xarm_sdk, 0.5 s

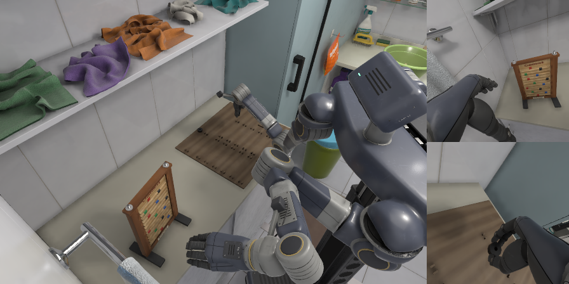R 246 -681 922, 0 0 -100, -27 -96 0, 21, tips 16 28 124, 24 64 126, 6 65 125, -10 42 56, -22 42 51. L 464 166 1199, 15 -35 -92, -95 19 -22, 96, tips 15 12 123, 21 -106 124, 4 -106 125, -13 -107 122, -28 -104 102. Base. Camera 505 461 1852, -8 -71 -70, -99 11 0
right.set_servo_cartesian([245.7, -681.0, 921.9, 179.9, 0.2, -15.9])
right.set_gripper_position(189)
right.move_thumb(15.6, 27.8, 124.5)
right.move_index(24.2, 63.5, 125.5)
right.move_middle(6.1, 64.7, 125.3)
right.move_ring(-10.4, 42.2, 56.1)
right.move_little(-21.9, 41.9, 51.0)
left.set_servo_cartesian([464.1, 166.3, 1199.4, -166.3, -18.1, -105.8])
left.set_gripper_position(850)
left.move_thumb(15.1, 12.0, 123.1)
left.move_index(21.1, -105.7, 124.2)
left.move_middle(4.0, -106.2, 125.3)
left.move_ring(-12.5, -106.9, 121.5)
left.move_little(-28.1, -104.4, 102.2)
base.move(0.0, 0.0, 0.0)

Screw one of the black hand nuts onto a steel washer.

right.set_servo_cartesian([322.5, -620.1, 974.1, 180.3, 0.2, 5.1])
right.set_gripper_position(61)
right.move_thumb(16.5, 42.8, 120.4)
right.move_index(22.9, 56.0, 123.4)
right.move_middle(6.0, 56.9, 122.3)
right.move_ring(-10.6, 42.5, 55.9)
right.move_little(-21.2, 41.1, 51.8)
left.set_servo_cartesian([464.3, 166.5, 1199.3, -166.3, -18.1, -105.9])
